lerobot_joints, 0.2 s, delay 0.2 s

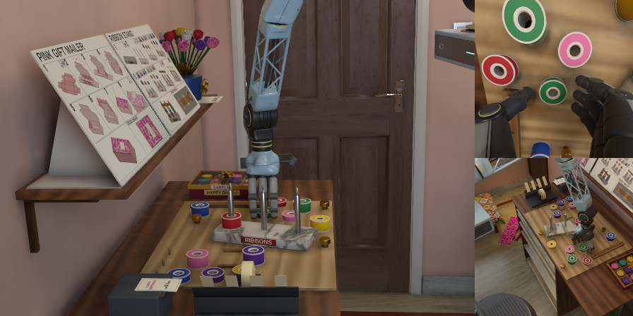R joints -2 76 -24 96 -109 -26 24, 660 -172 41, 0 3 -100, 11 99 3, 77, tips 0 -52 176, 30 48 178, 0 48 178, -30 48 178. Torso joints 860. Camera 799 1703 680, -3 -97 -25, -100 5 -4
{"j1.pos": -2.5, "j2.pos": 76.4, "j3.pos": -24.0, "j4.pos": 95.7, "j5.pos": -109.3, "j6.pos": -26.4, "j7.pos": 23.8, "grip.pos": 50, "thumb_x.pos": 0.0, "thumb_y.pos": -52.2, "thumb_z.pos": 176.2, "index_x.pos": 30.3, "index_y.pos": 48.3, "index_z.pos": 178.4, "middle_x.pos": 0.0, "middle_y.pos": 47.9, "middle_z.pos": 178.3, "ring_x.pos": -30.3, "ring_y.pos": 47.8, "ring_z.pos": 178.1, "t1.pos": 859.8}

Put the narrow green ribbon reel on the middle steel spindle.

{"j1.pos": -2.2, "j2.pos": 77.0, "j3.pos": -23.7, "j4.pos": 95.3, "j5.pos": -108.8, "j6.pos": -26.1, "j7.pos": 23.4, "grip.pos": 34, "thumb_x.pos": 0.0, "thumb_y.pos": -38.2, "thumb_z.pos": 176.2, "index_x.pos": 30.3, "index_y.pos": 33.3, "index_z.pos": 178.5, "middle_x.pos": 0.0, "middle_y.pos": 35.9, "middle_z.pos": 178.3, "ring_x.pos": -30.3, "ring_y.pos": 35.8, "ring_z.pos": 178.1, "t1.pos": 859.8}
